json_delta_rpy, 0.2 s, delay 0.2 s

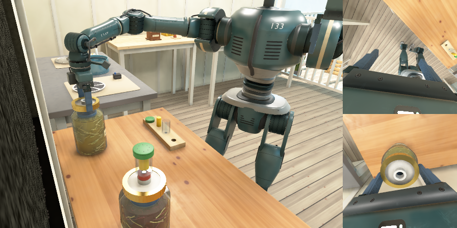R 541 -455 196, 1 0 -100, 45 89 1, 93. L 330 254 437, 0 0 -100, 0 -100 0, 110. Base. Camera 1072 226 568, -76 -46 -45, -53 85 2

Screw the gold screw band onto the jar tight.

{"right": {"position": {"x": -0.4, "y": 0.8, "z": -0.1}, "rotation": {"roll": -0.1, "pitch": 0.2, "yaw": -21.9}, "grip": 0.74}}
